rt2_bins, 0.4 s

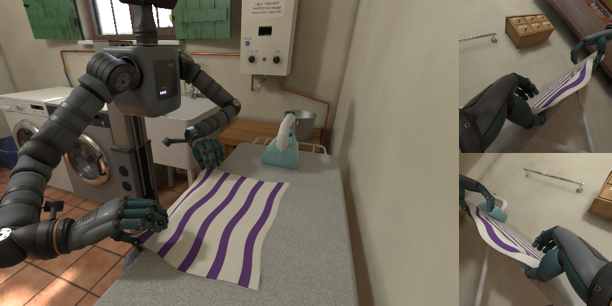R 340 -413 899, 61 50 -62, 47 39 79, 46, tips 15 16 124, 21 77 126, 4 77 125, -12 77 122, -28 79 109. L 337 -154 900, 56 -57 -60, -42 43 -80, 44, tips 15 -17 125, 21 -76 125, 4 -76 125, -12 -77 122, -28 -78 109. Camera 607 -688 1230, -32 85 -42, 93 36 1

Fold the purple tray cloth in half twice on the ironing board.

0 126 126 138 128 128 128 170 128 132 128 128 123 128 128 123 128 128 123 128 128 123 128 126 130 138 128 128 128 175 128 124 128 128 133 128 128 133 128 128 133 128 128 133 128
